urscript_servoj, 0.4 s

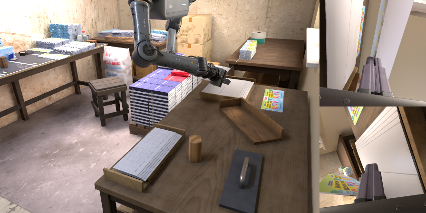R joints 26 33 -68 96 -26 -5 -60, 386 54 116, 17 84 -52, -10 -51 -86, 0. L joints -44 19 -46 99 65 28 -69, 204 192 119, 98 16 -10, 10 2 100, 1. Torso joints 548. Base. Camera 905 -1260 619, -55 72 -43, 80 60 -3
servoj([0.4512, 0.5845, -1.1930, 1.6746, -0.4529, -0.0808, -1.0475]) # right
rq_move(255) # right
servoj([-0.7606, 0.3264, -0.7971, 1.7216, 1.1309, 0.4916, -1.2127]) # left
rq_move(251) # left
set_torso([0.548])
set_base([0.000, 0.000, 0.0000])

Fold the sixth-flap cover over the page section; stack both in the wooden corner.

servoj([0.4257, 0.5730, -1.2549, 1.8146, -0.4953, -0.3881, -0.9871]) # right
servoj([-0.7170, 0.2863, -0.7637, 1.5984, 1.0726, 0.4188, -1.1696]) # left
rq_move(255) # left
